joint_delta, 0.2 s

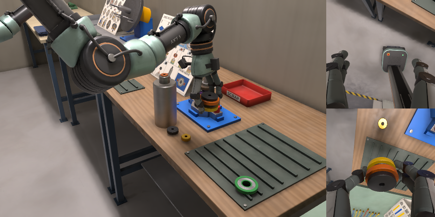R joints 12 31 89 21 -103 -4, 466 -467 161, -3 -18 -98, 100 2 -4, 49, tips 0 -33 145, 12 33 146, -12 34 146. L joints 10 5 105 5 -115 91, 458 259 180, 0 0 -100, 0 -100 0, 126, tips 0 75 145, 12 -74 147, -12 -74 147. Torso joints 928. Base. Camera -168 -852 550, 66 58 -48, 64 -76 -3

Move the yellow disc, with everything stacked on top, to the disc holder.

R473488473464539624485t500524492i500481495m500480495 L500500499500500500500
